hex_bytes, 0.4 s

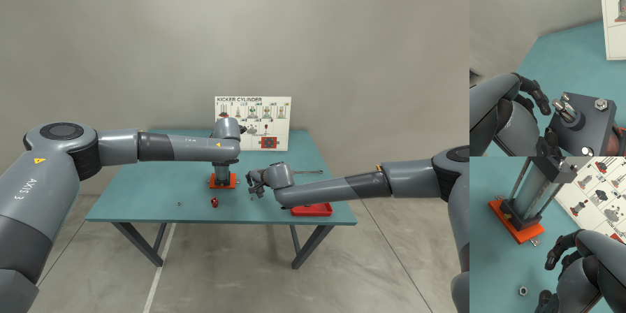R 83 574 431, -1 100 -1, -33 0 95, 16, tips 17 24 108, 26 69 109, 6 43 75, -13 40 66. L -94 477 508, 0 100 1, 78 1 -62, 13, tips 19 -25 109, 26 -66 109, 6 -44 75, -13 -40 66. Base. Head 0 42. Camera 640, 0 67 74, 100 0 0

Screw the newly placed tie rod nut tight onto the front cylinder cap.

80B8047FA800800800D5B80080080080080080080080080080080080073E869800800800800E227F37F27FE8008008008008008008008008007FF800809800800
